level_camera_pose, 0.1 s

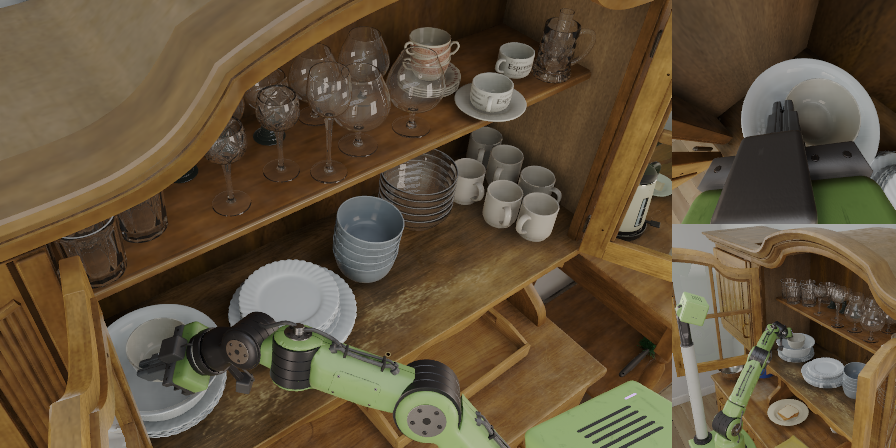R -287 886 583, -79 59 16, 6 -19 98, 4. Camera 1032, 1 69 72, 100 -1 0
R428721396421559516506481598004

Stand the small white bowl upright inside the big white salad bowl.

R428723396422560516506481598000
